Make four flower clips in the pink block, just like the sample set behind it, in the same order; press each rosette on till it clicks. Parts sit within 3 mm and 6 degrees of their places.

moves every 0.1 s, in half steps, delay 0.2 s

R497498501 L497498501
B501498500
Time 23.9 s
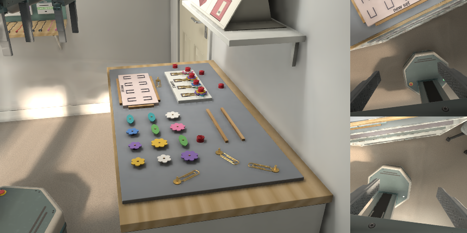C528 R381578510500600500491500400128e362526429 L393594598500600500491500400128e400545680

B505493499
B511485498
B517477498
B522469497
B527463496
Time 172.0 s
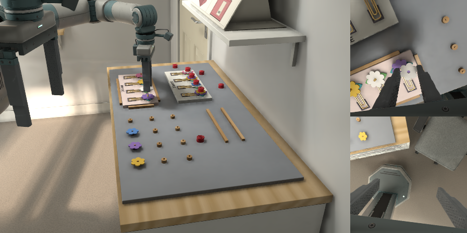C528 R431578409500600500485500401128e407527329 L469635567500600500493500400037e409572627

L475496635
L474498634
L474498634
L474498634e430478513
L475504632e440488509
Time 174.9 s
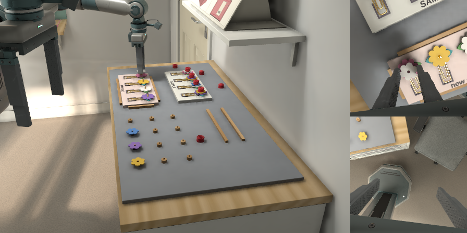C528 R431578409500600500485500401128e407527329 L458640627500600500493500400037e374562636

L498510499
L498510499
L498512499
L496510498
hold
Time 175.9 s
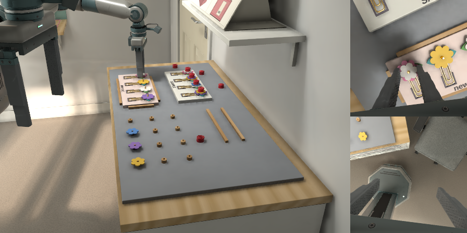C528 R431578409500600500485500401128e407527329 L458644627500600500493500400037e374562636

hold
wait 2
L497474496
L499454488
L500444453500498500500
L501452414500496500500
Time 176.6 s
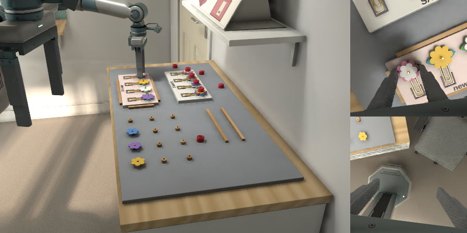C528 R431578409500600500485500401128e407527329 L458644627500600500493500400048e374562636

L502470381502492501500
L504484367502492501500
L505494360500492500500
L503498360498492499504
L503498360498492499500
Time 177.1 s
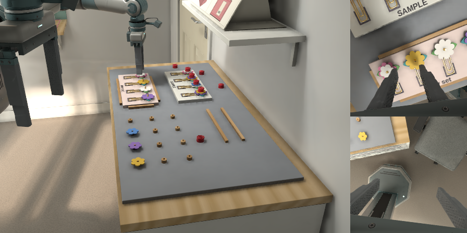C528 R431578409500600500485500401128e407527329 L459635610500600501496501400048e378562635

L501498359497492501500
L503498360499492502500
L503498360499492502500
L505498360500492500500e610530464
L503496360498492499500
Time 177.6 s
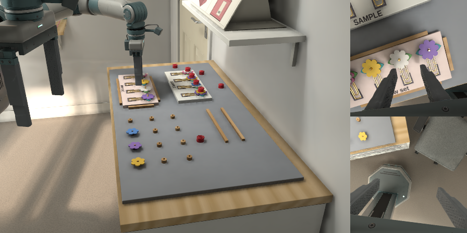C528 R431578409500600500485500401128e407527329 L460635580500600500502500400052e393567633

L503496360498492499500
L503498360498492499500
L503498360500492500500
L503498360499492502500
L503498360499492502500
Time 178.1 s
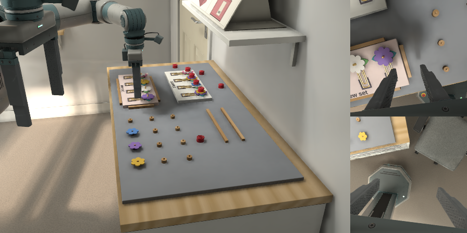C528 R431578409500600500485500401128e407527329 L462635551501600500508500400052e417574623

L503498360498492499500e617522394
L503498360498492499500e611516389
L503498360498492499500
L503498360498492499500
L504500362498492499500
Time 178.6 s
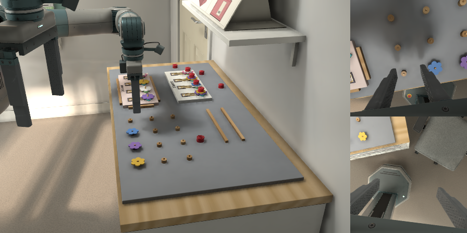C528 R431578409500600500485500401128e407527329 L463635521500600501514501401052e443580603

L502510366500492500500
L502520375500492500500
L500534402
L500542436
L499534471
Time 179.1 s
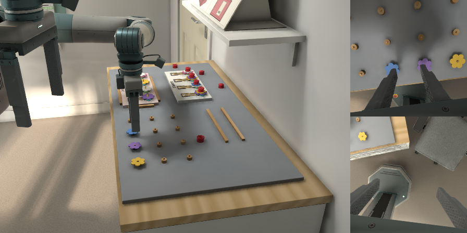C528 R431578409500600500485500401128e407527329 L465637493500600501520501402052e462583575

hold
hold
hold
hold
hold
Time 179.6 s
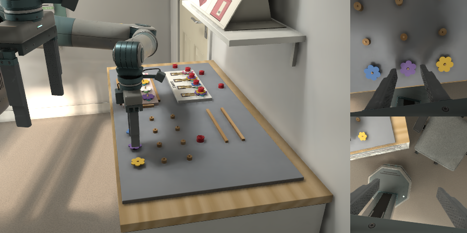C528 R431578409500600500485500401128e407527329 L465643484500600501521501402052e465588568

hold
hold
L498498504
hold
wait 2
L497510501500498500500
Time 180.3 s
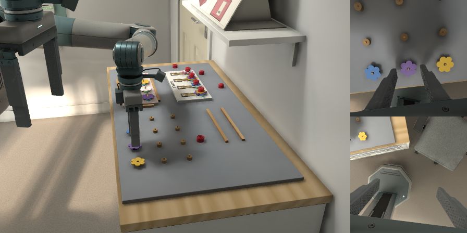C528 R431578409500600500485500401128e407527329 L465643485500600500521500402052e464588568

L499520502
L499526502
L499524502
hold
hold
hold
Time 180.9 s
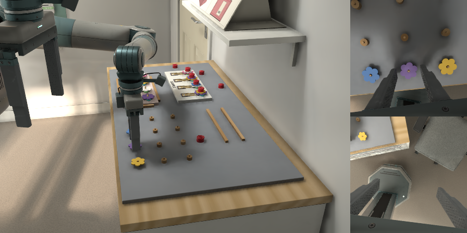C528 R431578409500600500485500401128e407527329 L465647485500600500522500402052e464590568

L497500501
hold
hold
L497498501500498500481
hold
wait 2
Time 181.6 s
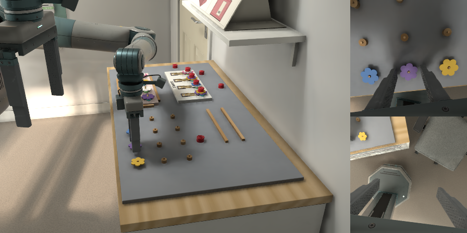C528 R431578409500600500485500401128e407527329 L465648485500600500522500403040e463591569

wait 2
L499474502
L497450510498502499500
L498434541498504499500
L496436578500506500500e475452575
L497456614500508500500
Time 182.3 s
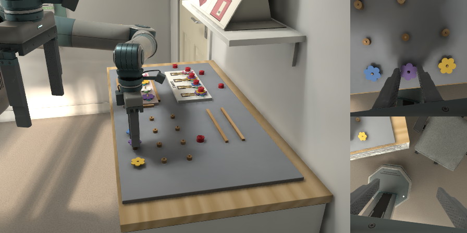C528 R431578408500600500485500401128e407527329 L465643486500600500522500403037e464589569

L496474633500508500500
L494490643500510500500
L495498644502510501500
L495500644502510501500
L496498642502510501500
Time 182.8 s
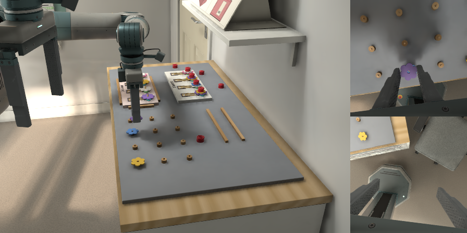C528 R431578409500600500485500401128e407527329 L464636510501600499516499401037e453581591

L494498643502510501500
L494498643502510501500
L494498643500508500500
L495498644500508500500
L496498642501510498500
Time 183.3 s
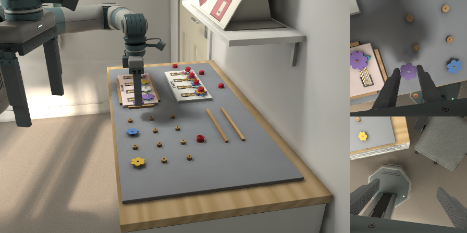C528 R431578409500600500485500401128e407527329 L463636540500600499509499400037e430578615

L496498642503510499500
L494498641503510499500
L494498641503510499500
L494496641501510498500
L494498641500510500500
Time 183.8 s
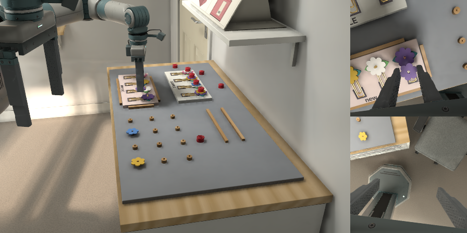C528 R431578409500600500485500401128e407527329 L463636571500600499502499400037e404571629

L495502640500510500500
L494508632503508499500
L495520608503508499500
L496526578
L497522543
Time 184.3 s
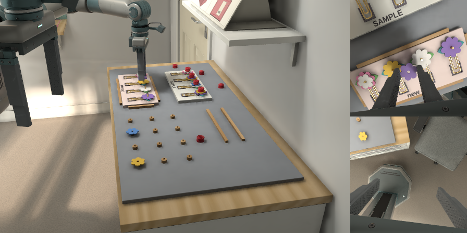C528 R431578409500600500485500401128e407527329 L462637600500600499495499400037e385565634

hold
hold
hold
L496498498
hold
hold
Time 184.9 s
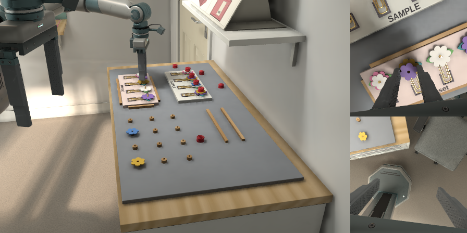C528 R431578409500600500485500401128e407527329 L462641608500600500493500400037e381563635

hold
L498496495
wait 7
L498498499
L498500499
L498504499
L498508499
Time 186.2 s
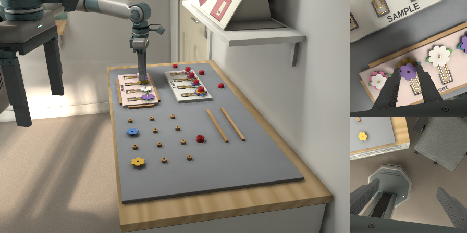C528 R431578409500600500485500401128e407527329 L462641608500600500493500400037e381563635

L498510499
L499510497
L499510497
L498510499
L496508498
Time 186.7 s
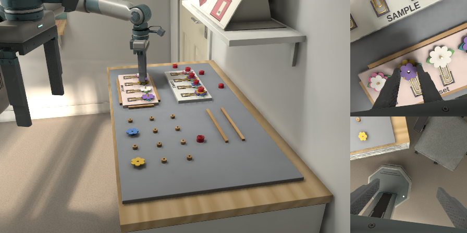C528 R431578409500600500485500401128e407527329 L462643608500600500493500400037e382563635

hold
hold
L498498499
hold
hold
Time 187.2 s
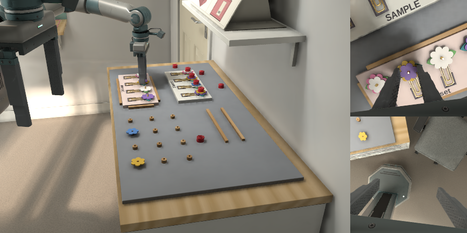C528 R431578409500600500485500401128e407527329 L462644608500600500493500400037e382563635

L498498499500500500511
hold
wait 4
L497478496
L499458488
L497450454
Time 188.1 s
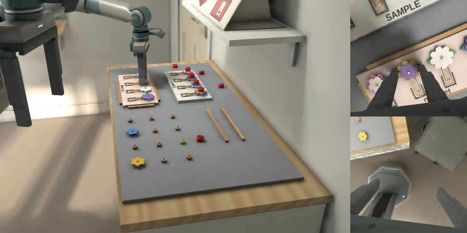C528 R431578409500600500485500401128e407527329 L462644608500600500493500400048e382564635

L497458419500498500500
L496474387
L496486374500496500500
L495494367
L494498369500496500504e583528480
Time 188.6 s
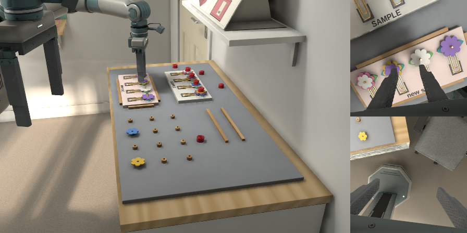C528 R431578409500600500485500401128e407527329 L462637594500600500494500400048e385564634

L494498369e590528474
L495498367e599528465
L495498367500498500500e603528461
L495498367
L495498367500496500500
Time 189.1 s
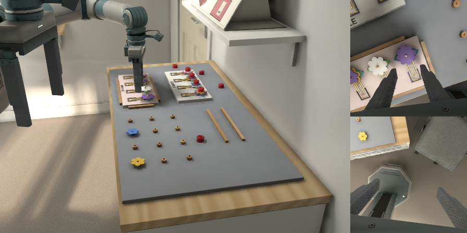C528 R431578409500600500485500401128e407527329 L461637567500600500496500400052e402570630

L495496367
L495498367
L495498367497498501500
L495498367
L495500367498496499500e608520399
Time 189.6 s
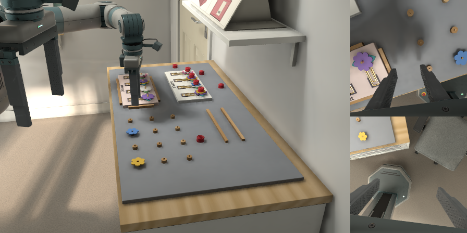C528 R431578409500600500485500401128e407527329 L461637539500600501499501400052e426577618

L495506371
L495516380
L495528409499498502500
L496534438
L497528470
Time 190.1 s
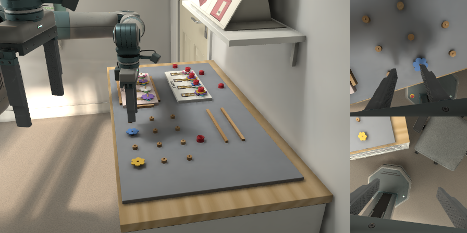C528 R431578409500600500485500401128e407527329 L461638512500600501501501400052e448582597

L497514488498500499500
hold
hold
hold
hold
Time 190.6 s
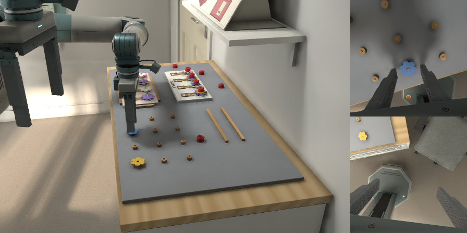C528 R431578409500600500485500401128e407527329 L461643506500600500501500400052e453586590

hold
hold
L499500502
hold
hold
L497498501
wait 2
L497508501
L497518501500502500500
L497526501
L497524501
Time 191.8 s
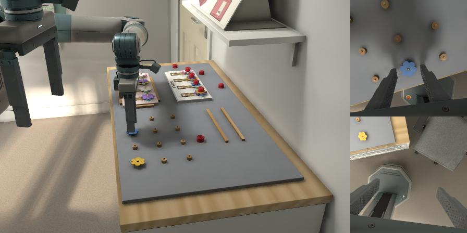C528 R431578409500600500485500401128e407527329 L461643506500600500501500400052e453586590

hold
L497506501
hold
hold
hold
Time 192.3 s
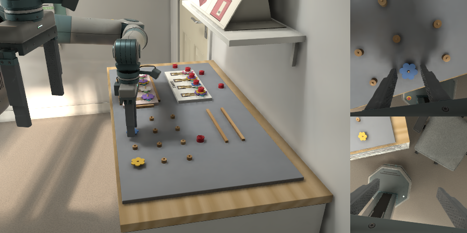C528 R431578409500600500485500401128e407527329 L461647506500600500500500400052e452588590

L498498499500500500481
hold
hold
hold
hold
hold
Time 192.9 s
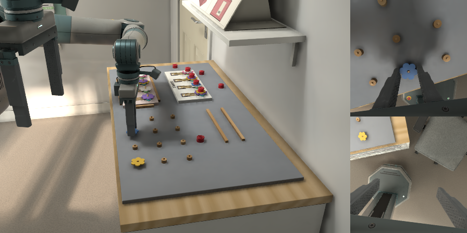C528 R431578409500600500485500401128e407527329 L461647506500600500500500400037e452588590

L499476502
L500454509
L502440538501494498500
L502444574500488500500
L504460608500482500500
L504478626500480500500
L507490634500478500500
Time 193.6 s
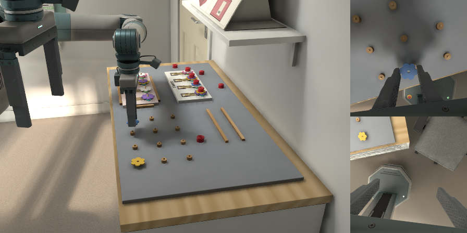C528 R431578408500600500485500401128e407527329 L461640511500600500503500400037e450583595

L506498636500478500500
L506498636500478500500
L506498636503480499500
L506498636503480499500
L509498635503478499500
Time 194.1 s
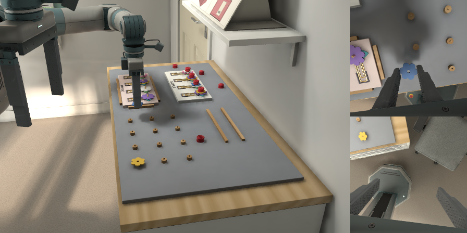C528 R431578409500600500485500401128e407527329 L462637539500600499518499402037e427578616

L506498636500478500500
L507498634501478498500
L506502631501480498500
L505506624503480499500
L504512602503484499500
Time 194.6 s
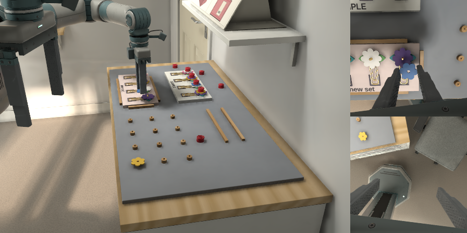C528 R431578409500600500485500401128e407527329 L464637568500600499533499406037e404572629

L502518574502488501500
L502516543
hold
L497502505501498498500
hold
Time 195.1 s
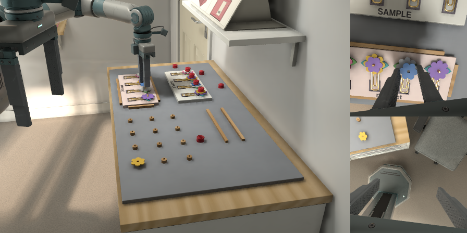C528 R431578409500600500485500401128e407527329 L465640588500600500543500410037e393568633

hold
hold
hold
hold
hold
hold
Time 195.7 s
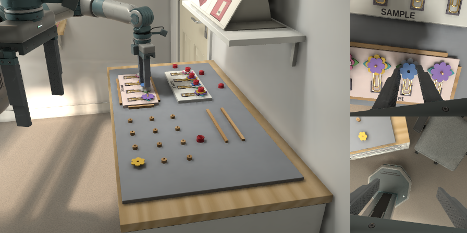C528 R431578409500600500485500401128e407527329 L465641589500600500544500410037e392568633

L499496497
L498496495
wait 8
L498500499
L498504499
L498508499
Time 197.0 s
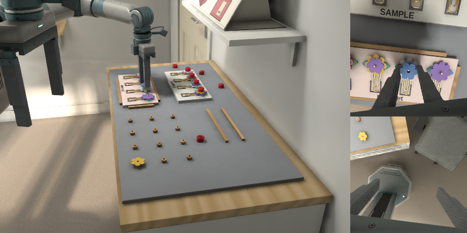C528 R431578409500600500485500401128e407527329 L465641588500600500544500410037e392568633

L498510499
L498510499
L498510499
L497510496
L497508496
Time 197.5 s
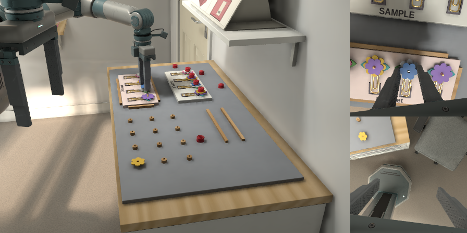C528 R431578409500600500485500401128e407527329 L465643589500600500544500410037e392568633

hold
hold
hold
L498498499500500500511
hold
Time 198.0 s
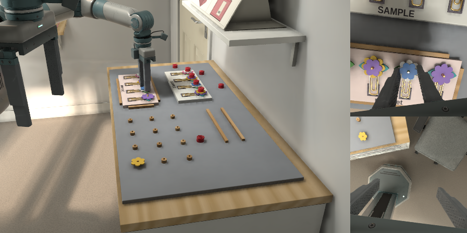C528 R431578409500600500485500401128e407527329 L465644588500600500544500410037e393568633

hold
hold
L497474496
L499454488
L499446455
L499456420500502500500
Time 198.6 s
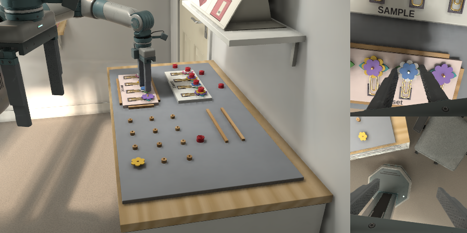C528 R431578409500600500485500401128e407527329 L465644588500600500544500410048e393568633

L501472387500504500500e577516477
L501486372502506501500
L502492366
L500496365500506500504
L500498365
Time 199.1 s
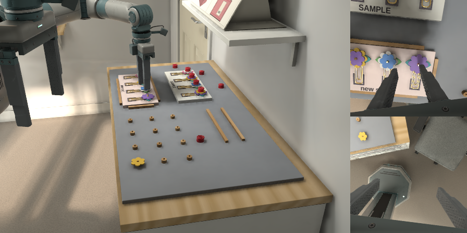C528 R431578409500600500485500401128e407527329 L466636572501600500543500410048e403570630

L500498365498506499500
L500498365
L500498365500506500500
L500498365
L500498365499504502500e607518401
